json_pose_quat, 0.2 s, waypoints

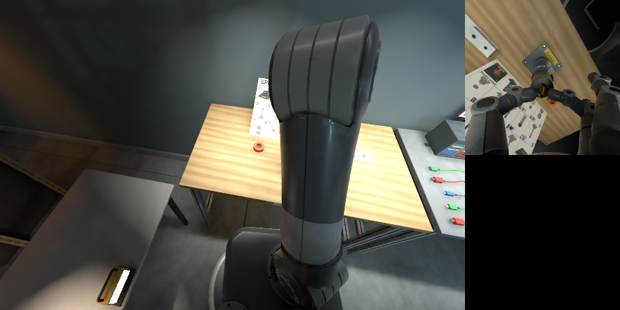R 520 -125 1050, 0 0 -100, -66 75 0, 18, tips 0 -22 158, 30 94 176, 0 19 161, -30 95 176. Base. Head 4 55. Camera 12 162 1606, 58 4 -82, 7 -100 0
{"arm": {"position": [0.520, -0.125, 1.050], "rotation": [0.001, -0.352, 0.936, 0.001], "gripper": 0.018, "thumb": [0.000, -0.022, 0.158], "index": [0.030, 0.094, 0.176], "middle": [0.000, 0.019, 0.161], "ring": [-0.030, 0.095, 0.176]}, "base": [0.000, 0.000, 0.000], "head": [0.073, 0.955]}

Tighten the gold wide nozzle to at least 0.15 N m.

{"arm": {"position": [0.520, -0.126, 1.050], "rotation": [0.001, -0.368, 0.930, 0.001], "gripper": 0.017, "thumb": [0.000, -0.023, 0.158], "middle": [0.000, 0.020, 0.161]}, "head": [0.076, 0.955]}
